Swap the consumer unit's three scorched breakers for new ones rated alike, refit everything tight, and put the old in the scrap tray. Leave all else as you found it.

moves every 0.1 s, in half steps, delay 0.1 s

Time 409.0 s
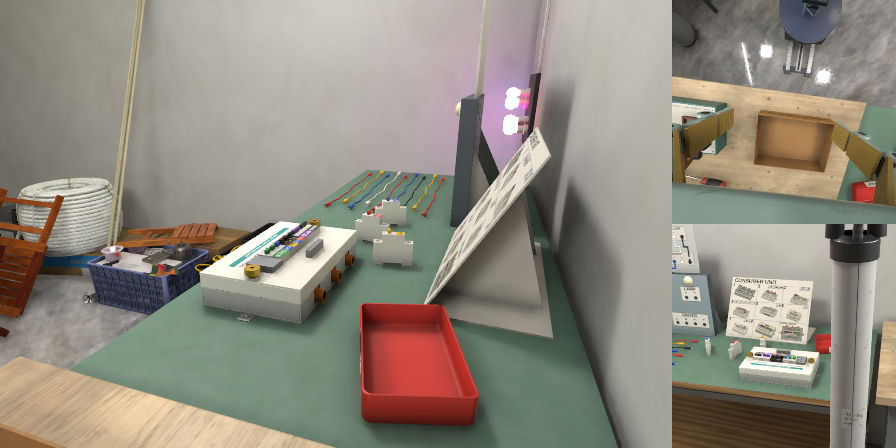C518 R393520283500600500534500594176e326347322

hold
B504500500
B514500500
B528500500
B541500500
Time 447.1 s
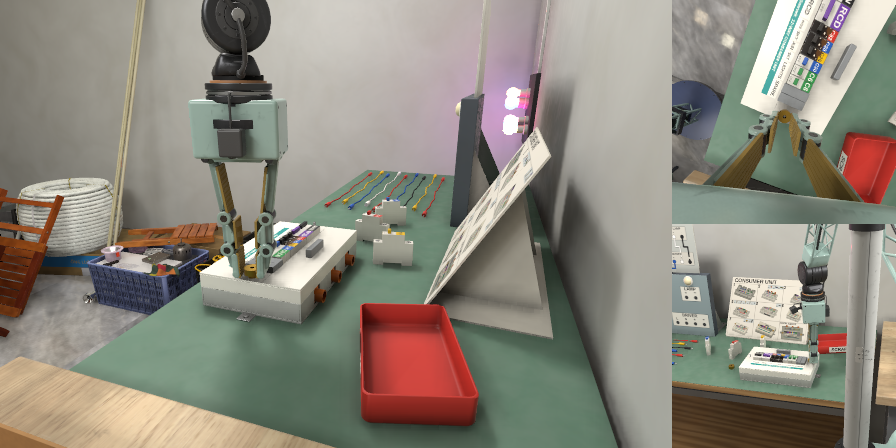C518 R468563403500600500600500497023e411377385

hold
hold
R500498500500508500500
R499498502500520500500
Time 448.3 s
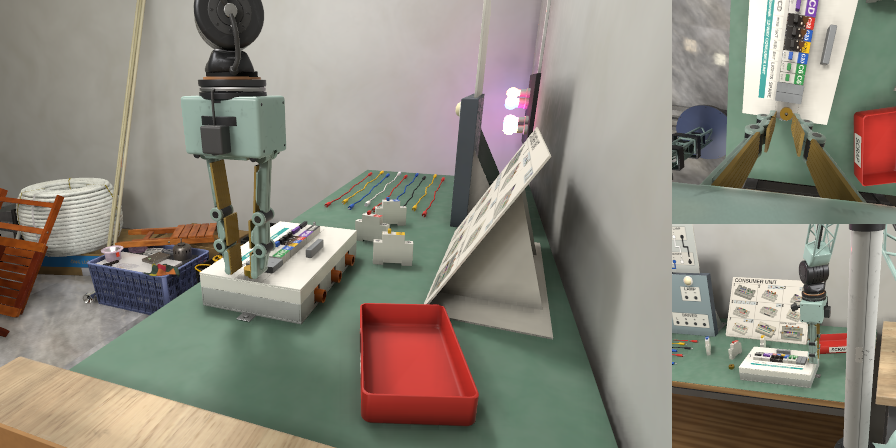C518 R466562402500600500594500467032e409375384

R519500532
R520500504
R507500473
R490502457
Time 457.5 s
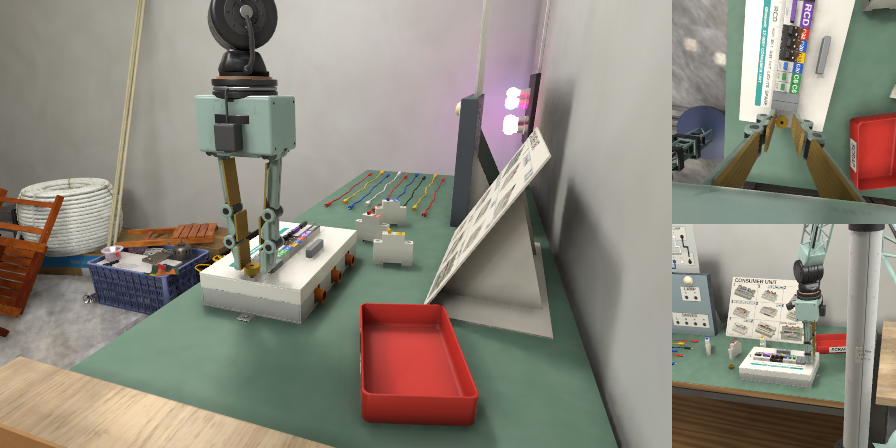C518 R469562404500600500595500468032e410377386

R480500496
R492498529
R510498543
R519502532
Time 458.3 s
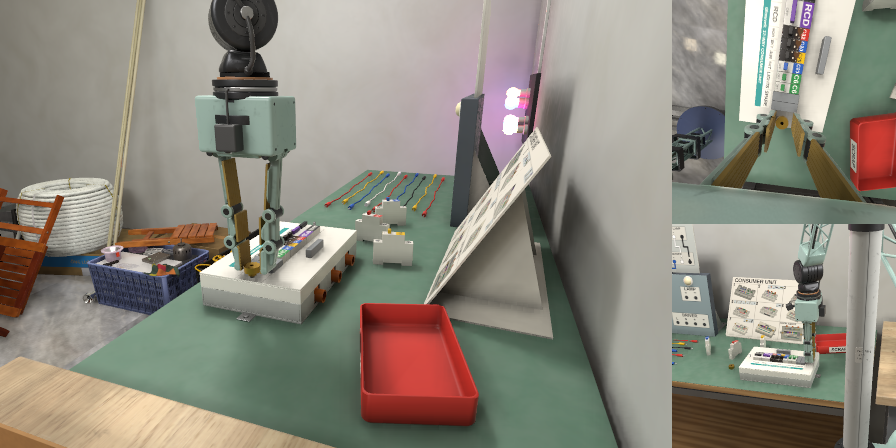C518 R469562404500600500595500468031e411377386

R479500498
R494500530
R511498544
R520502530
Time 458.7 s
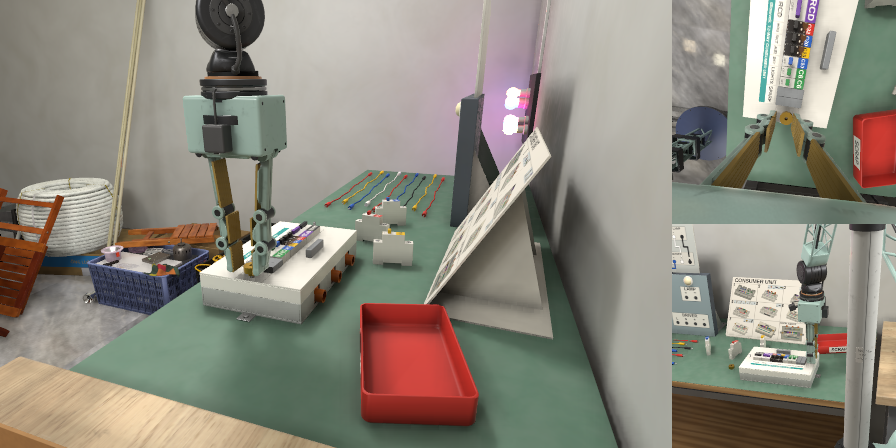C518 R467562405501600500595499467032e409376385

R519500502
R506500470
R490500457
R487500468
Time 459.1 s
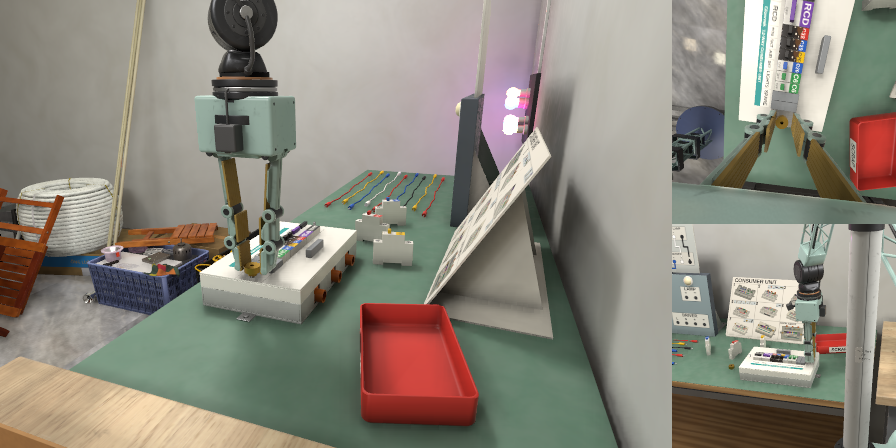C518 R469562404500600500595500468032e411377386

R489500491
hold
R497500501
hold
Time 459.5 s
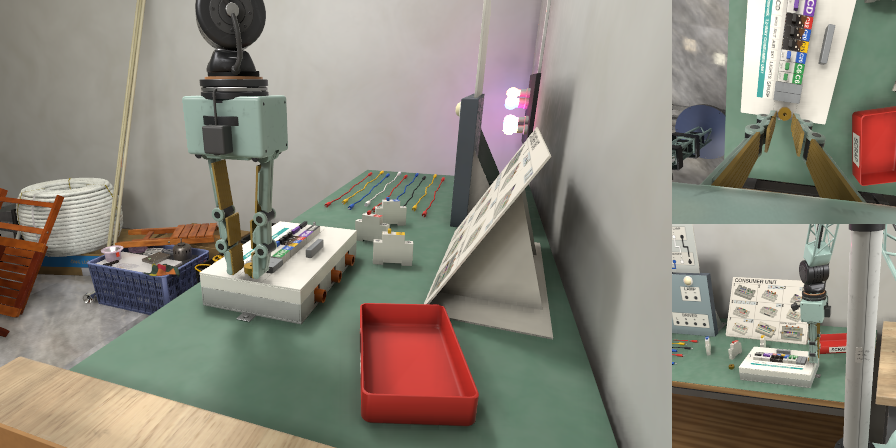C518 R467562401500600500595500468031e410376384

hold
R499498502500512500500
R498500504500526500500
R498500506500540500500
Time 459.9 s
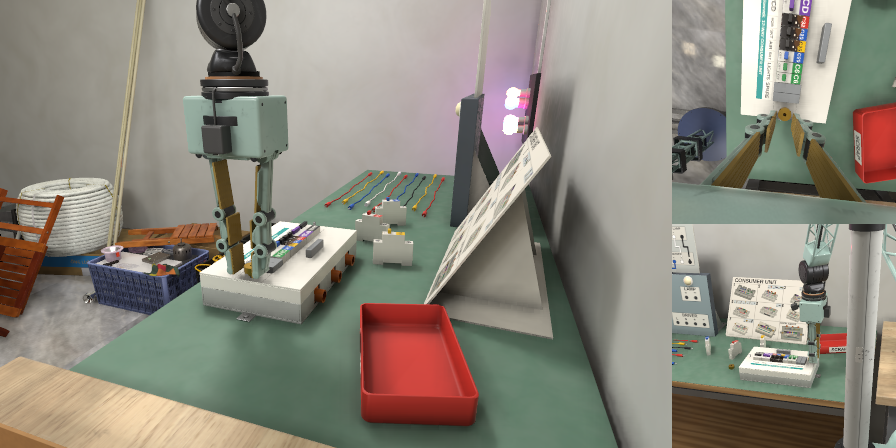C518 R467562402500600500592500461031e410376384

R499500506500550500500
R499498506500544500500
R499500506500532500469
R500500504500516500500
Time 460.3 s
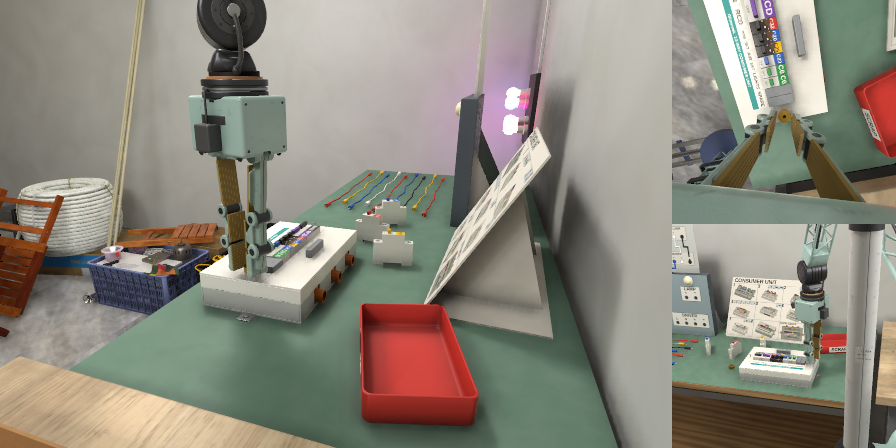C518 R467562403500600500575500434031e410376385

hold
hold
hold
hold
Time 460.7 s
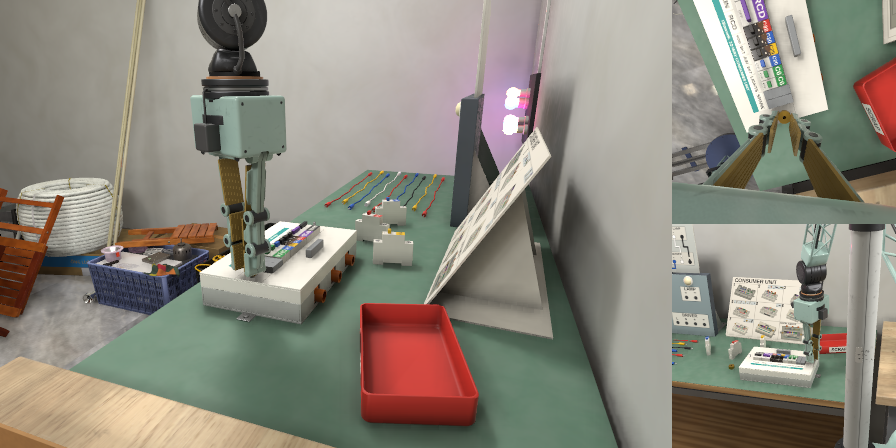C518 R467562403500600500572500431023e410376385

R500500500500498500500
R501500498500490500500
R501500498500478500500
R503500499500462500500
R503500499500448500500
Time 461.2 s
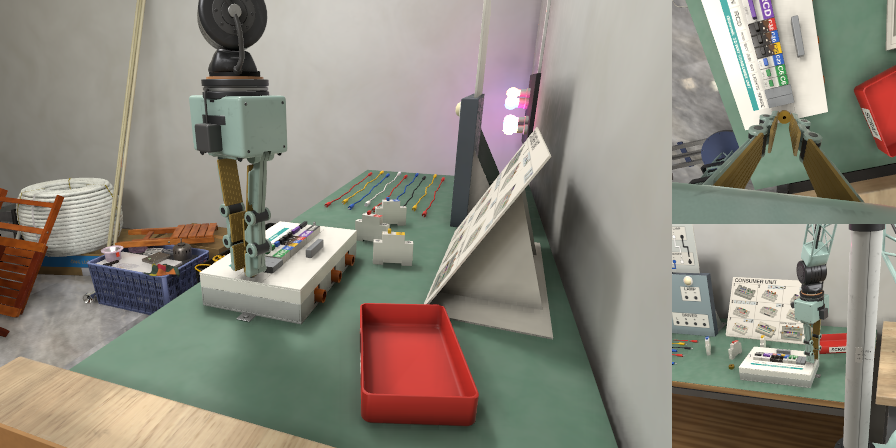C518 R467562403500600500578500437023e410376385

R503500499500442500500
R503500499500442500500
R504500500500442500500
R504500500500444500500
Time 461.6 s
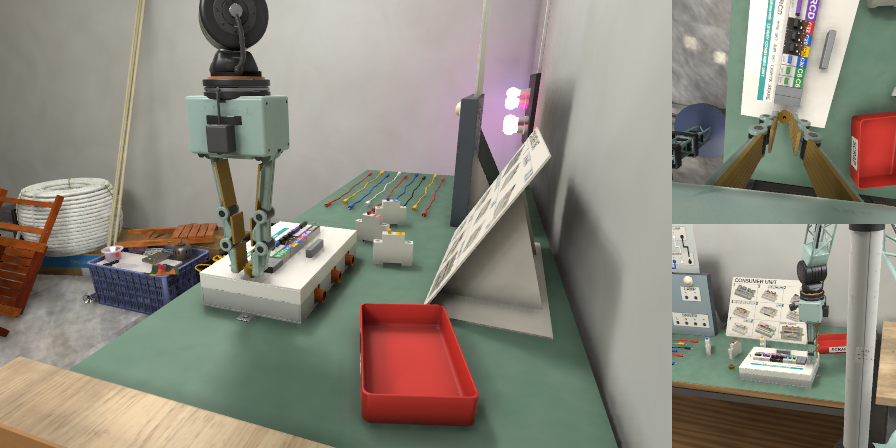C518 R467562403500600500597500475023e410376385

R503500499500456500500
R501500498500472500500
R500500500500486500500
hold
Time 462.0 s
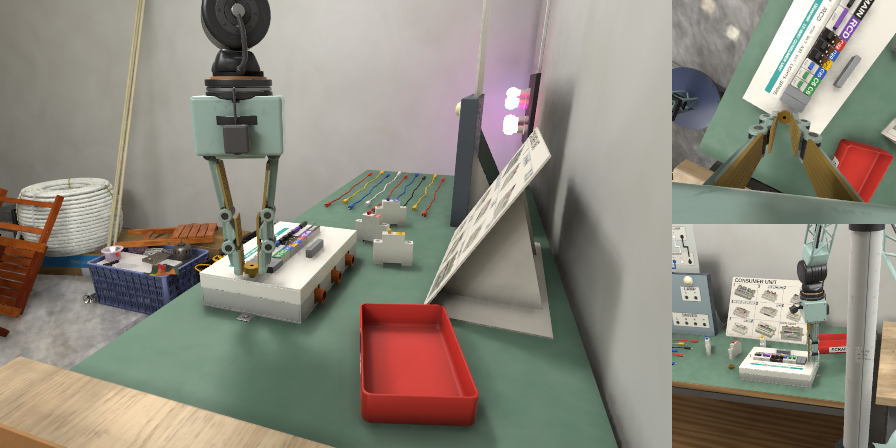C518 R468562403500600500600500509023e410376385

hold
R500490500
R500480500
R503464499
